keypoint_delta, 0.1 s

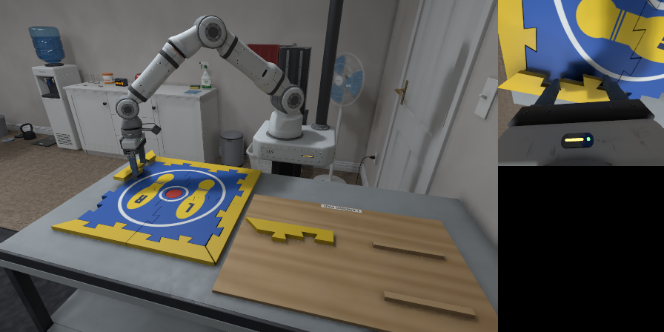R -405 454 898, 0 100 1, 6 1 -100, 83. Base. Camera 502, 0 45 89, 100 0 0

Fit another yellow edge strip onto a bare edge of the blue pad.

R497508501502501491499500509 B500500500
